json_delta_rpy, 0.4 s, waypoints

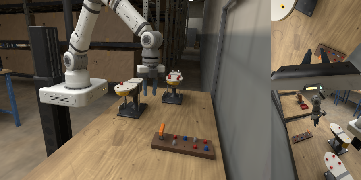R 551 -174 197, -1 0 -100, 87 50 0, 29. Camera 717 -894 442, -29 91 -30, 95 31 0

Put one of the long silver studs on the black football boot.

{"arm": {"position": {"x": 71.9, "y": -51.6, "z": -46.2}, "rotation": {"roll": -0.4, "pitch": -0.3, "yaw": 37.5}}}
